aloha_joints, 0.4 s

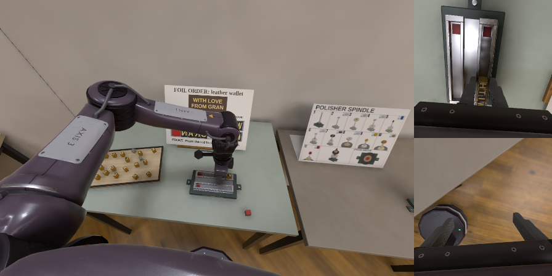R joints 6 15 69 98 1 -114 -48, 223 -640 85, 0 0 -100, -39 -92 0, 110. L joints 90 14 -110 90 -70 -1 81, 454 23 57, 0 0 -100, 100 9 0, 24. Torso joints 798. Base. Head 11 49. Camera 131 13 656, 64 13 -75, 20 -98 0
[1.567, 0.244, -1.924, 1.569, -1.216, -0.010, 1.416, 0.22, 0.098, 0.268, 1.209, 1.709, 0.021, -1.993, -0.844, 1.00, 0.798, 0.000, 0.000, 0.000, 0.199, 0.850]

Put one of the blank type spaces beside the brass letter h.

[1.577, 0.247, -1.916, 1.579, -1.226, -0.006, 1.423, 0.28, 0.098, 0.268, 1.209, 1.710, 0.021, -1.994, -0.844, 1.00, 0.798, 0.000, 0.000, 0.000, 0.196, 0.850]
